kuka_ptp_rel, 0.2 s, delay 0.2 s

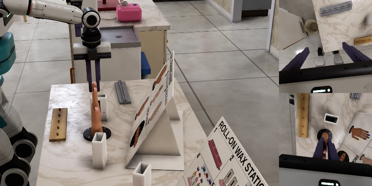R joints -46 132 30 79 -57 74 -81, 507 -423 176, 0 0 -100, 100 5 0, 15. L joints 116 10 -94 81 115 -94 72, 440 -4 276, 0 0 -100, 0 -100 0, 128. Torso joints 346. Base. Camera 559 -1841 802, 7 91 -42, 100 -8 -1

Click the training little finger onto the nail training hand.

R: PTP_REL {A1 -0.24, A2 -0.03, A3 -0.03, A4 0.03, A5 -0.06, A6 -0.27, A7 0.00}
R: GRIP(0.4)
